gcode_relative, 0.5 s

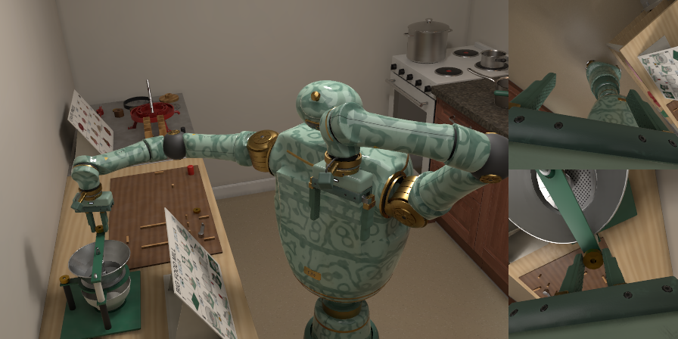R 432 -627 220, 0 0 -100, 66 -75 0, 29. L 356 232 545, 7 0 -100, 0 -100 0, 110. Base. Camera 1124 762 1168, -63 -62 -47, -68 73 -6

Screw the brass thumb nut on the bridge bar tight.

T1 G91 G1 X-0.4 Y-1.0 Z-0.1 A0.1 B0.0 C-60.9 S16.7
